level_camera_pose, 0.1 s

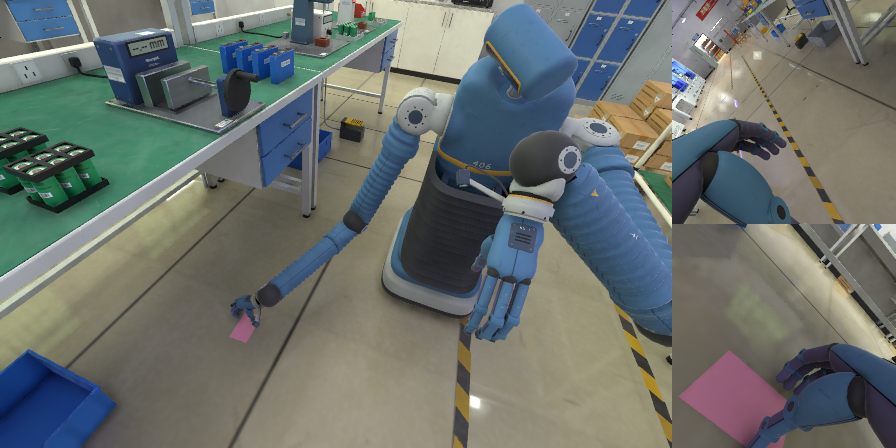R -281 1162 676, -4 100 1, -94 -4 34, 75, tips 15 -3 142, 23 87 142, 6 87 142, -11 88 137. L 271 413 301, 0 100 0, 35 0 94, 116, tips 15 27 139, 23 -111 142, 6 -111 142, -10 -112 137. Camera 1181, 5 67 75, 100 -8 0
R430791419496600501406496534075t500500500i500500500m500500500r500500500 L568603325500600500535500594116t500500500i500500500m500500500r500500500

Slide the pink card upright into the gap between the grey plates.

Rt500499500
